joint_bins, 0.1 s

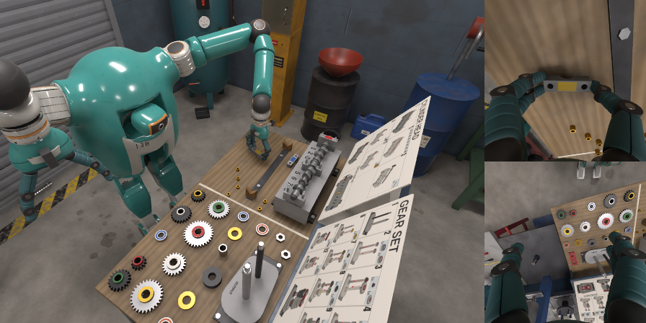R joints 125 85 -84 96 -62 107 131, 418 -319 1205, 0 0 -100, 0 100 0, 126, tips 0 -75 146, 12 74 147, -12 74 147. L joints 95 89 -110 122 -94 56 42, 356 347 843, -1 0 -100, 99 -17 -1, 67, tips 0 46 146, 12 -37 147, -12 -38 147. Torso joints 471. Base. Camera 901 -342 1629, -49 53 -70, 73 69 1

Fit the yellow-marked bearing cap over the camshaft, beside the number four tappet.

128 128 128 128 128 128 128 255 128 128 128 128 128 128 128 128 128 129 129 128 129 129 129 128 105 128 128 128 128 127 128 128 127 128 128 128 128 128
